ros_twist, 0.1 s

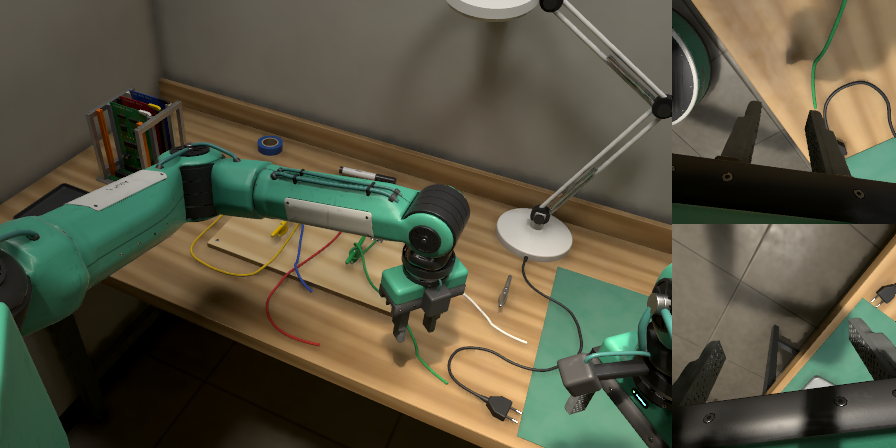R 634 -9 1069, 0 0 -100, 3 100 0, 110. L 590 297 923, 2 1 -100, 100 6 2, 40. Camera 256 -170 1581, 30 71 -64, 94 -34 6

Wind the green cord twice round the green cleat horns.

right_twist: {linear: {x: 0.000, y: 0.000, z: 0.000}, angular: {x: 0.00, y: 0.00, z: 0.00}}
right_gripper: {position: 0.110}
left_twist: {linear: {x: -0.093, y: -0.041, z: 0.138}, angular: {x: -0.06, y: 0.04, z: 0.00}}
left_gripper: {position: 0.040}
